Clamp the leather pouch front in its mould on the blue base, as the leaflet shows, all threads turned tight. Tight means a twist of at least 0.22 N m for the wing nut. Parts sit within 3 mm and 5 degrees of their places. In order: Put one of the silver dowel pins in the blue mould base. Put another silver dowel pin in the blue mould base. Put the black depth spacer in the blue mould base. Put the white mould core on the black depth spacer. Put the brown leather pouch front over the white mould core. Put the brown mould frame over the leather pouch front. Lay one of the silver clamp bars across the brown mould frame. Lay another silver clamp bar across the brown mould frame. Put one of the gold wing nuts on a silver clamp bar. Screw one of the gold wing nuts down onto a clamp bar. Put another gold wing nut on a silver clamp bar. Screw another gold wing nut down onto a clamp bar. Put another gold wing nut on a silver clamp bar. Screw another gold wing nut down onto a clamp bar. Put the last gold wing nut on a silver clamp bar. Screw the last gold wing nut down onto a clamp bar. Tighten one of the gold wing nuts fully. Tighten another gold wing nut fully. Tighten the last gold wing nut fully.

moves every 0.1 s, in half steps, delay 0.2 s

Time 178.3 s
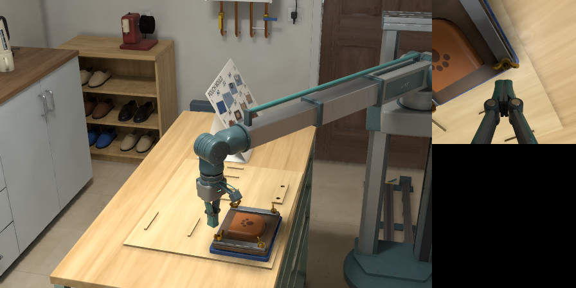C525 R499722595500600500430500429000e519665610

R548516503
R587508496
R591502470
R564500440
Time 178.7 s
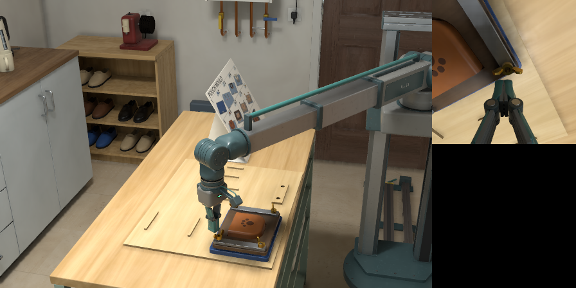C525 R501727595501600500430500429000e519669611

R513500418
R467502419
R431502445
R414500479
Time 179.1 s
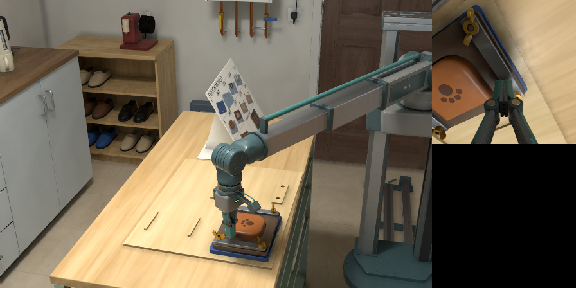C525 R510727587500600500430500429000e529669605

R415500525
R431500561
R469500584
R510500589
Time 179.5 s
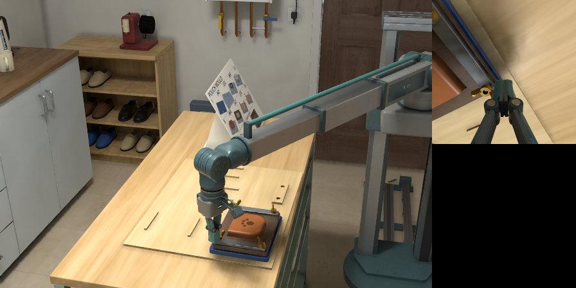C525 R498727584501600500430500429000e518670599

R550500574
R577500546
R587500506
R583500464
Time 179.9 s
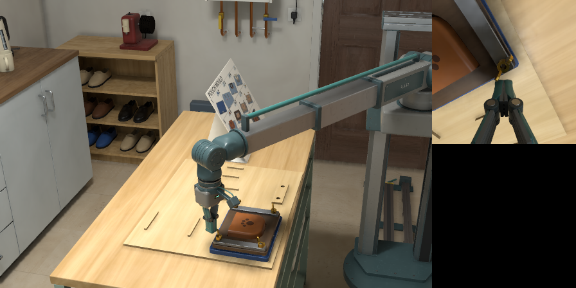C525 R499727596501600499430500429000e517670611

R556500430
R520502411
R474502417
R439502431
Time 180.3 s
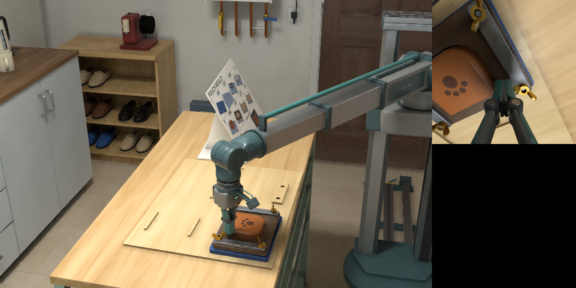C525 R511727592500600500430500429000e529670610

R418502467
R411500507
R426500550
R454500577
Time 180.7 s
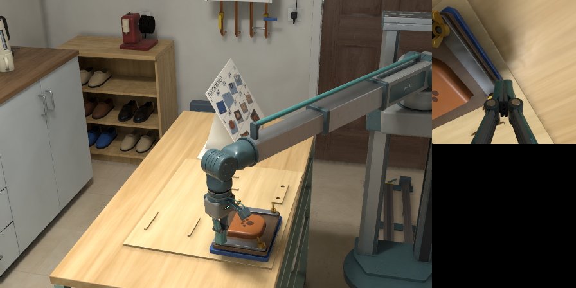C525 R503727582501600500430500429000e523670599

R497500589
R536500583
R570500556
R588500522
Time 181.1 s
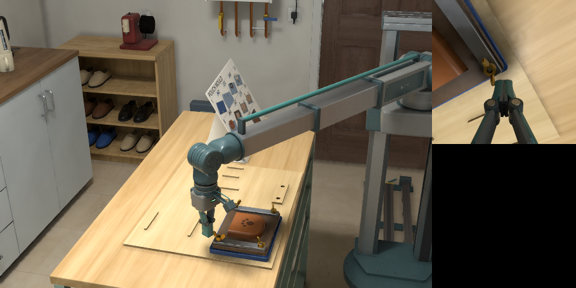C525 R496727593501600499430500429000e514670607

R585500475
R569502439
R531502416
R490502411
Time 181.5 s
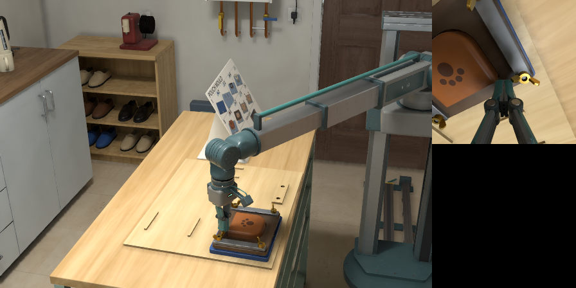C525 R508727596500600499430500429000e526670613

R450502426
R421502452
R412500495
R417500536
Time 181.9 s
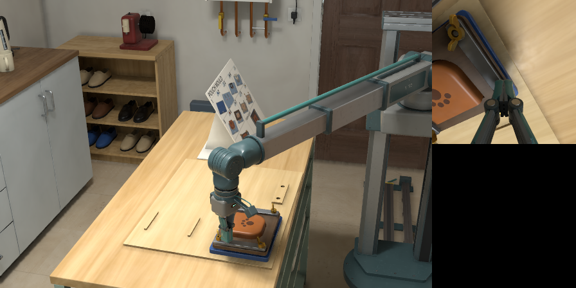C525 R507727583500600500430500429000e527670601

R445500572
R481500587
R525500585
R559500568
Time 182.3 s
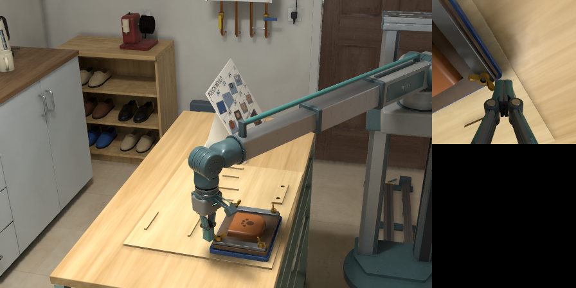C525 R495728588501600500430500429000e515670602

R582500533
R589500493
R574500450
R548500421
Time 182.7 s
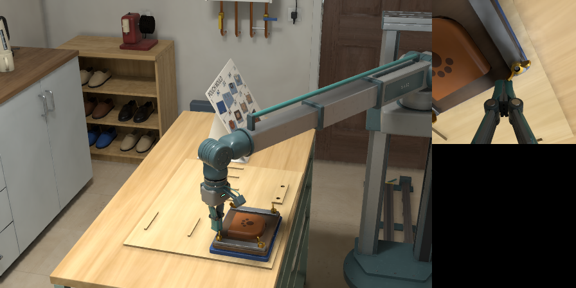C525 R504728598500600499430500429000e521670614

R503500411
R464502417
R430502444
R412502478
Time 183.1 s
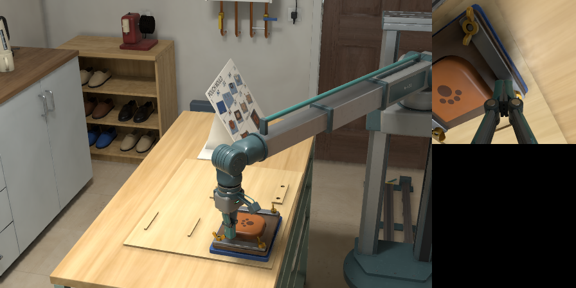C525 R510727587500600500430500429000e529670605

R415500525
R431500561
R469500584
R506500586
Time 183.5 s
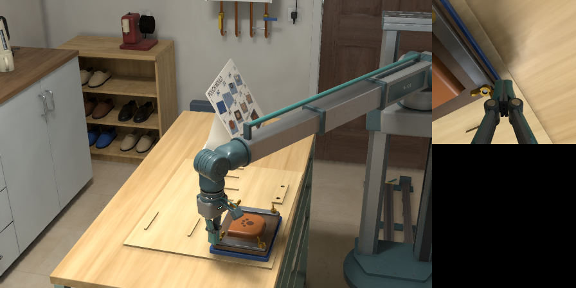C525 R498728584501600500430500429000e518670599

R531500562
R538496530
R527480507
R515462496
